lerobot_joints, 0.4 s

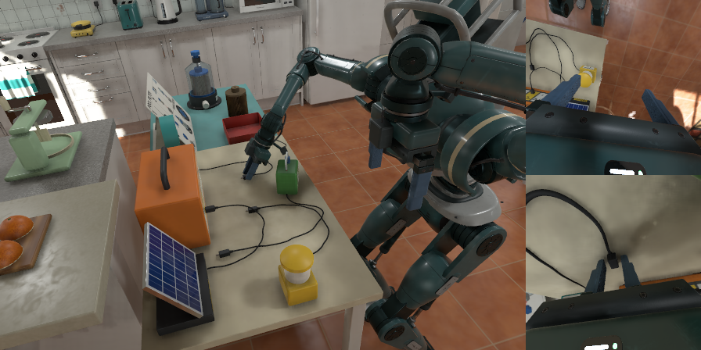R joints 98 69 -123 113 -125 45 -122, 489 -324 18, 50 4 -86, -6 100 1, 28. L joints -7 129 37 105 -44 102 -144, 334 304 386, 0 0 -100, 0 100 0, 110. Torso joints 323. Base. Camera 630 717 748, -15 -80 -58, -97 24 -8
{"right_j1.pos": 97.7, "right_j2.pos": 68.7, "right_j3.pos": -122.6, "right_j4.pos": 112.9, "right_j5.pos": -125.2, "right_j6.pos": 45.0, "right_j7.pos": -122.3, "right_grip.pos": 25, "left_j1.pos": -6.6, "left_j2.pos": 128.9, "left_j3.pos": 37.5, "left_j4.pos": 105.1, "left_j5.pos": -44.3, "left_j6.pos": 101.7, "left_j7.pos": -144.3, "left_grip.pos": 100, "t1.pos": 323.5, "forward.pos": 0.0, "left.pos": 0.0, "turn_left.pos": 0.0}

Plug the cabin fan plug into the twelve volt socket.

{"right_j1.pos": 96.7, "right_j2.pos": 69.0, "right_j3.pos": -121.4, "right_j4.pos": 112.9, "right_j5.pos": -125.3, "right_j6.pos": 45.4, "right_j7.pos": -122.7, "right_grip.pos": 0, "left_j1.pos": -6.7, "left_j2.pos": 128.9, "left_j3.pos": 37.4, "left_j4.pos": 105.1, "left_j5.pos": -44.3, "left_j6.pos": 101.6, "left_j7.pos": -144.3, "left_grip.pos": 100, "t1.pos": 323.7, "forward.pos": 0.0, "left.pos": 0.0, "turn_left.pos": 0.0}
